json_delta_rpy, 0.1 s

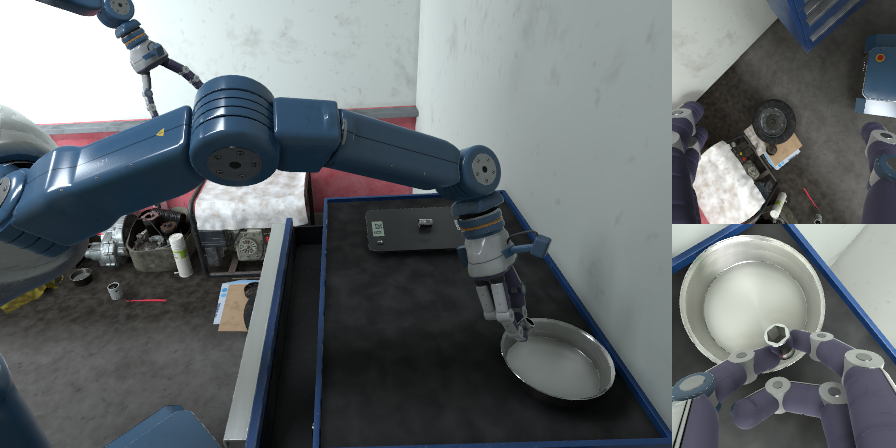R 517 -731 1037, -10 -50 -86, -97 -13 19, 0, tips 0 -12 138, 12 10 146, -12 -22 97. L 538 234 1201, 29 -29 -91, -96 -7 -28, 126, tips 0 75 145, 12 -74 147, -12 -74 147. Camera 22 -895 1519, 58 62 -53, 71 -71 -5

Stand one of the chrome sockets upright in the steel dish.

{"right": {"position": {"x": 4.6, "y": -12.7, "z": -1.6}, "rotation": {"roll": -2.7, "pitch": -2.5, "yaw": -1.0}}}
